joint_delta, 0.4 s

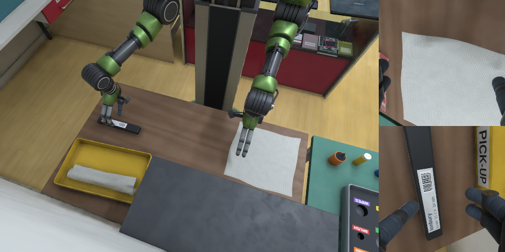R joints 25 -9 90 -6 -96 -24, 385 -352 74, 41 0 -91, 91 -2 41, 58, tips 0 -38 145, 12 37 146, -12 38 146. L joints -6 -20 99 1 -95 6, 339 196 75, 41 0 -91, -91 1 -41, 126, tips 0 74 146, 12 -73 147, -12 -73 146. Torso joints 833. Base. Camera 763 120 902, -45 -16 -88, -29 96 -2

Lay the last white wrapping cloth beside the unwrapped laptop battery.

R467568410467415532498t500501500i500499500m500499500 L507576420504388485500t500500500i500500500m500501500
